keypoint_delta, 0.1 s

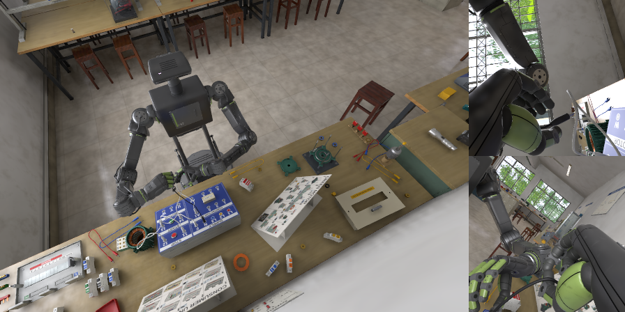R -313 872 398, 51 75 42, 57 -66 49, 0, tips 16 42 107, 20 51 108, 7 45 63, -10 43 56, -22 42 51. L -315 1005 441, -62 49 -61, 76 20 -62, 25, tips 15 -26 124, 21 -67 125, 4 -67 125, -12 -67 121, -27 -69 109. Base. Camera 2018, -4 86 51, 100 4 0

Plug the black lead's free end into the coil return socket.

R500499501t503512493i502488492m500500500r500500501l501500500 L490504481493508510490504520t500500500i500500500l500500500 B500500500
